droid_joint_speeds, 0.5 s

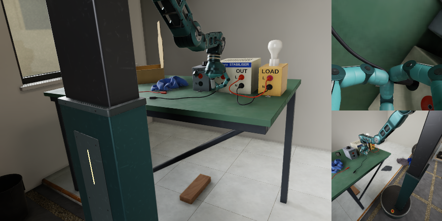R joints -8 37 54 1 -105 1, 610 77 35, 44 6 -90, 89 10 44, 1, tips 0 -7 135, 10 6 139, -6 4 138. Torso joints 804. Base. Camera -435 -523 305, 70 65 -30, 66 -74 -8

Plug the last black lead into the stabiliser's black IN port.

[0.00, 0.20, -0.40, 0.00, 0.20, 0.00, 0.91, 0.000, 0.000, 0.000, -0.003, -0.002, -0.002, 0.000, 0.000, 0.000, 0.000, 0.000, 0.000, 0.000]
